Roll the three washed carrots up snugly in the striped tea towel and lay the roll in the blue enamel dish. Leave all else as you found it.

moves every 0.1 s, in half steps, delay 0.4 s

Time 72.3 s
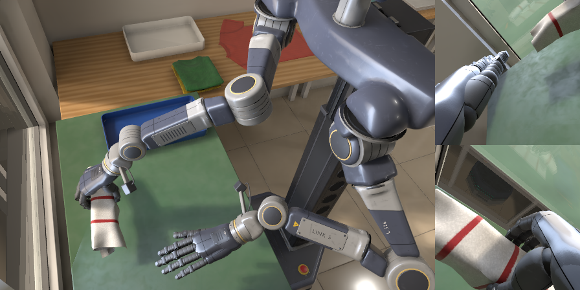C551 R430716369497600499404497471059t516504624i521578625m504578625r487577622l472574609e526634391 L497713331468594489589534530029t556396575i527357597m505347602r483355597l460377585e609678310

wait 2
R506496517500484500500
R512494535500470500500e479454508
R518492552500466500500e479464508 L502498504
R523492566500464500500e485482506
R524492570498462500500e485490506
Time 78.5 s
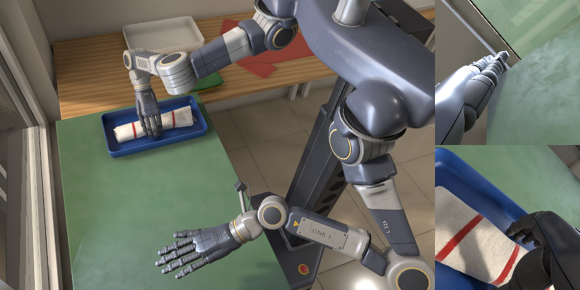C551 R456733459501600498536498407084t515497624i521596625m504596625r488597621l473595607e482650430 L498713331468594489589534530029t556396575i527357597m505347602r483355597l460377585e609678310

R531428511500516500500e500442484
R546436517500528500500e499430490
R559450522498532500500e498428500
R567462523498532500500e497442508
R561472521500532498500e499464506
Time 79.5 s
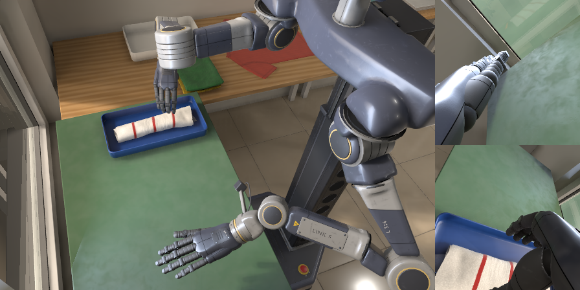C551 R474707465499600498501498400084t515497624i521596625m504596625r488597621l473595607e482627427 L498713331468594489589534530029t556396575i527357597m505347602r483355597l460377585e609678310

hold
R502500502
hold
hold
hold
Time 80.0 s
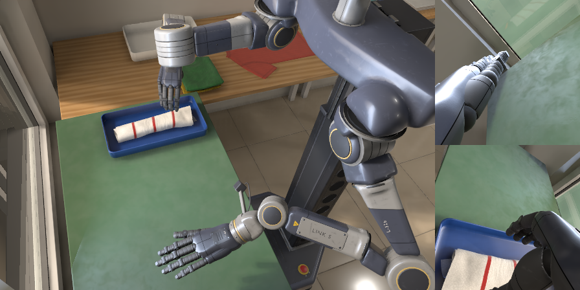C551 R476706466500600498496498400084t515497624i521596625m504596625r488597621l473595607e482626427 L498713331468594489589534530029t556396575i527357597m505347602r483355597l460377585e609677310

hold
hold
hold
hold
hold
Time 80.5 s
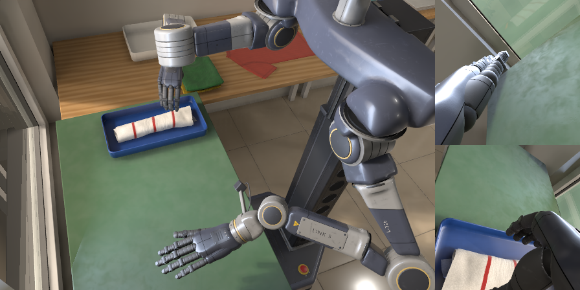C551 R476706466500600498496498400084t515497624i521596625m504596625r488597621l473595607e482626427 L498713331468594489589534530029t556396575i527357597m505347602r483355597l460377585e609677310

done
